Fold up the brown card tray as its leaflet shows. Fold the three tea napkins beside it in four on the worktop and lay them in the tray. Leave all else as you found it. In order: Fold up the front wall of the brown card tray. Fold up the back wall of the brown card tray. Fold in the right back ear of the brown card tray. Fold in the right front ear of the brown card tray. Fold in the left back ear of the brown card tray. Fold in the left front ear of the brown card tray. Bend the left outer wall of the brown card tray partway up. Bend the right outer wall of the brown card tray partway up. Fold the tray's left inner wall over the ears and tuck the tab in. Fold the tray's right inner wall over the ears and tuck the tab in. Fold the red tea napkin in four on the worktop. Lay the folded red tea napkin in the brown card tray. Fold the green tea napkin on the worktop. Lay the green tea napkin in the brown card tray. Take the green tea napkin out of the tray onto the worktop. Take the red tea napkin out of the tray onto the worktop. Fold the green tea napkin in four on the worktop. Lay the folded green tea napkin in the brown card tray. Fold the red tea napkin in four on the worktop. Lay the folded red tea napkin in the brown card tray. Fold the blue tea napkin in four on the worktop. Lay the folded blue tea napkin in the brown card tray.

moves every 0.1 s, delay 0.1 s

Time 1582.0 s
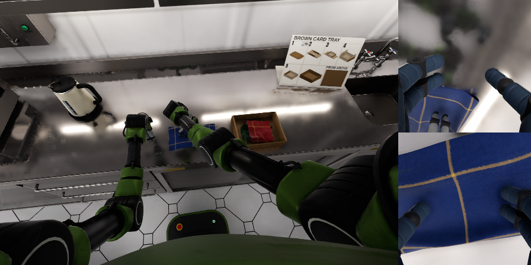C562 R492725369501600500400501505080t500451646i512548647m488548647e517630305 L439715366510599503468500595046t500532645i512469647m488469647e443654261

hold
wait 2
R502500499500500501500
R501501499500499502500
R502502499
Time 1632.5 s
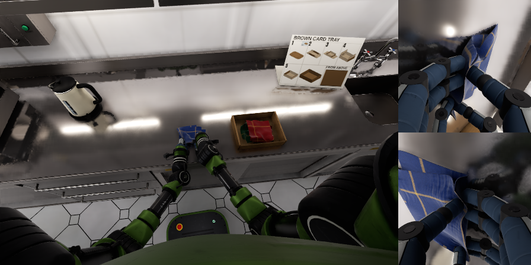C561 R497724358481592535508537407000t500490647i512506648m488505648e554656253 L478721356504565576488425565000t500509647i512493649m488493648e442656236

Rt500515493i500488494m500492495
Ri500488495
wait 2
Rt500511495i500491496m500494497
R500499499499500500500t500499498i500503498m500505499
R500499499498500500500t500486499i500516499m500517500
R499499499497500500500t500481499i500520499m500520500
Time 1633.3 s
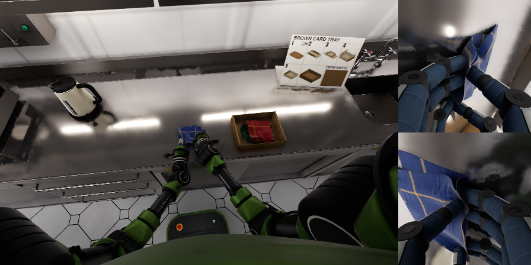C561 R497724358481592535508537407000t500491645i512507647m488507646e554656253 L478721356504565576488425565000t500509647i512493649m488493648e442656236

R499499500496500500500i500517500m500516501
R499499500496500501500t500492500i500509500
R499499500495500500500i500506500
R498499499494500500500i500505501
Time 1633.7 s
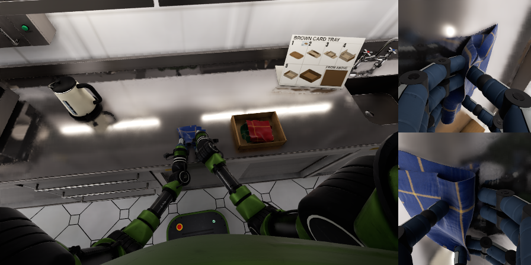C561 R496723358481593531508533406034t500473645i512523646m488525647e553656254 L478721356504565576488425565000t500509647i512493649m488493648e442656236

R496499499494499500500i500505501
R495499499494499500500i500505501
R495500499494499500500i500504501
R495500499495500500500
